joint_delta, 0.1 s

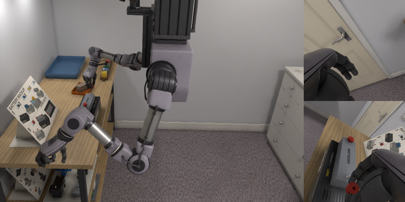R joints 26 47 64 78 -93 -84, 472 -541 175, 1 -1 -100, 37 93 0, 16, tips 15 32 124, 22 64 125, 5 62 125, -12 43 56, -28 40 51. L joints 10 16 126 5 -100 20, 469 349 281, -1 0 -100, -96 -26 0, 60, tips 15 -9 124, 24 -84 125, 5 -84 125, -11 -40 66, -27 -37 59. Torso joints 789. Base. Camera 110 1257 1099, -3 -87 -50, -100 1 4

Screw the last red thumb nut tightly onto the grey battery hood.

R572444492438352389485t502516495i499490497m500493497r500500500l500500500 L500501500501500501501t500500500i500500500m500500500r500500500l500500500 B500500500
